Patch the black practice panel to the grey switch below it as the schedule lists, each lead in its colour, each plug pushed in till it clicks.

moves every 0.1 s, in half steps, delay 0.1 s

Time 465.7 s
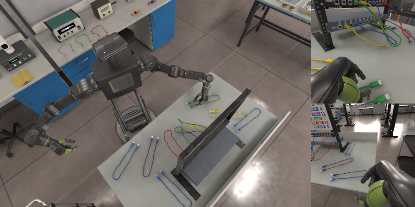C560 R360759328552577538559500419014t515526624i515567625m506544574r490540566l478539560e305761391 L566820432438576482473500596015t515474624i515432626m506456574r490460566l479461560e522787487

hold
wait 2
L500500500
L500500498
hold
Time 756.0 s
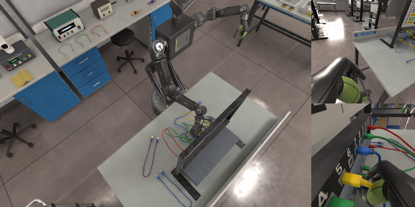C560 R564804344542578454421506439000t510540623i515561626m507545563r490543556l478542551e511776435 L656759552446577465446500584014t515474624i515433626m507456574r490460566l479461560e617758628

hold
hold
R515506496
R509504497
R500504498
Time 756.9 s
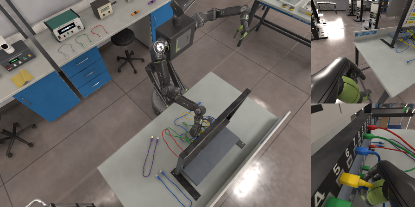C560 R563804344544578454423507437000t512539623i516561626m507545562r490543556l478542551e507777435 L657760552446577465446500584014t515474624i515433626m507456574r490460566l479461560e617758629

hold
Rt507528487i506468485
Rt506525488i505470486
Rt506518493i504477491m500500502r500499502l501499501
R496502501t504504499i501491497m500499507r501496504l501498505
Rt503494501i498501499m500498509r500498508l500499505
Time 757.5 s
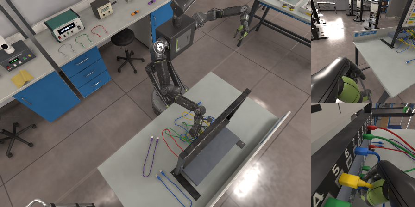C560 R563805345543578455422507437000t514538624i521560626m507545563r490542557l478541552e506777435 L657760551446577465446500584014t515474624i515433626m507456574r490460566l479461560e617758628

Rt500493501i494503500m500500507r500499507l500499504
Rt501493501i497504500m500500506r500500505
Ri497504500m500500502l500500502
Rt500496500i497504500m500500502
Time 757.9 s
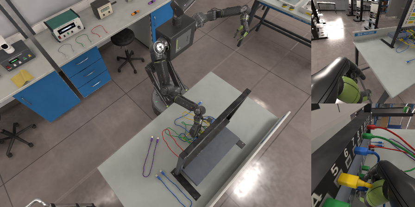C560 R563805344544578455423507437007t515530625i516561625m507544573r490540565l478540557e506777435 L657760551446577465446500584014t515474624i515433626m507456574r490460566l479461560e617758628

Rr500500501
Rt501499499l501500501
Rl501499502
Rt501502499i499502500
Rt500508499i500495499m500500499r500500499l500499500
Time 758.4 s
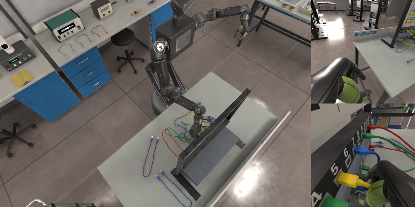C560 R563805345544578455423507437010t515528624i515562625m507544574r490540566l479539559e506777435 L657760551446577465446500584014t515474624i515433626m507456574r490460566l479461560e617758628

Rt501514497i502489497m500500497r500500497l500500497
R496500501497498504500t501517495i502485495l501500497
R493502503493494505500t501510497i502490496m500500497r500500497
R491502505493490505500t500504499i501495498m500500497r500500497l501501497
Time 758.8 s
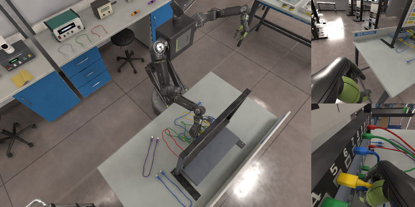C560 R563805345543578454423505436001t516535623i516559624m507544571r490540563l479539557e505778436 L657760551446577465446500584014t515474624i515433626m507456574r490460566l479461560e617758628

R489502506493490505500t499502499i500497499m500500497
Rt499502500m500500497r500500497
Rt498502500i500498500m500500497l500500498
Rr500501498l500501498
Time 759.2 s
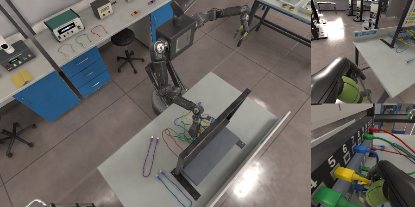C560 R562805345543577453427500432003t517534624i516559624m507544568r490540560l479540554e502780436 L657760551446577465446500584014t515474624i515433626m507456574r490460566l479461560e617758629

R496500501t499502499l500501499
Rt499502500i500499500m499500501r499502500l500500501
Rm499500502r499501502l500499502
Rt500507498i501494498
Rt500514496i502488496m501500500r500501500
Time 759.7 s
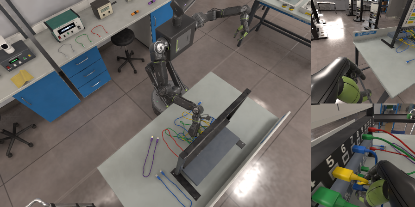C560 R561805346543577453427500432004t516533624i516560625m506544567r490541560l479540554e502780436 L657760551446577465446500584014t515474624i515433626m507456574r490460566l479461560e617758628

Rt500516495i502485495m500500498r500501498l500501498
Rt500516495m500500497
Rm500500497r500501497
Ri503485495l500501498
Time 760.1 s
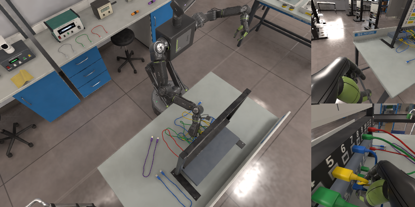C560 R561805346543577453427500432002t516535624i516558625m507544565r490543558l478541552e502780436 L657760551446577465446500584014t515474624i515433626m507456574r490460566l479461560e617758628

Rt501516494m500501498r500501498
hold
R498500500
hold
Rt501518493i502483493r500500499
R502500498t502528488i504473487
